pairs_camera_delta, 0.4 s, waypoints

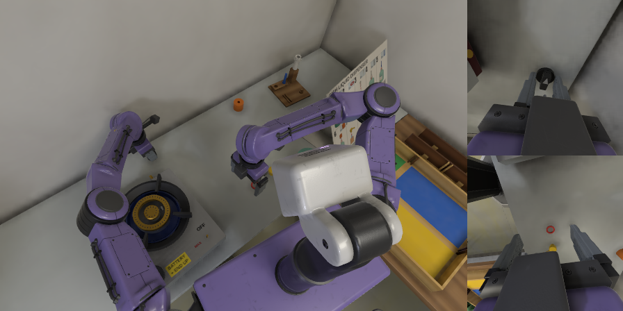R 41 73 866, -5 51 86, -65 -67 36, 94. L -313 -8 1062, 9 41 91, -62 -69 37, 35. Base. Camera 950, 5 -51 -86

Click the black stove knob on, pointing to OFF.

R: position x=+0 y=+0 z=+0 rotation rx=+0.1 ry=-0.3 rz=+0.0 | L: position x=+1 y=+1 z=+2 rotation rx=+0.3 ry=+0.1 rz=+0.1 grip=-35 | base forward=+0 left=+0 turn_left=-0.1
